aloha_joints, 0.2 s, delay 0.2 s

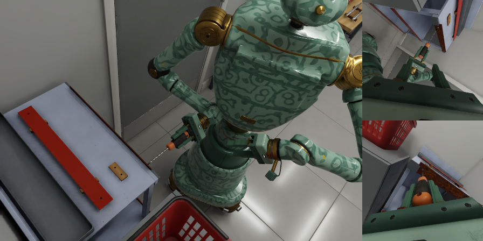R joints 5 37 -76 116 -31 -130 -80, 307 -231 910, 89 -45 -1, -29 -60 74, 33. L joints 57 37 -69 126 93 -61 97, 334 -35 1035, -4 -80 -60, 7 -60 80, 50. Torso joints 379. Base. Camera 870 -167 1838, -58 -7 -81, -31 94 14
[1.002, 0.639, -1.207, 2.197, 1.616, -1.063, 1.687, 0.46, 0.079, 0.650, -1.328, 2.025, -0.549, -2.275, -1.391, 0.30, 0.379, 0.000, 0.000, 0.000]

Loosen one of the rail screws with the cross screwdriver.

[1.003, 0.639, -1.207, 2.197, 1.615, -1.063, 1.688, 0.46, -0.051, 0.632, -1.177, 2.035, -0.737, -2.077, -0.544, 0.00, 0.379, 0.000, 0.000, 0.000]
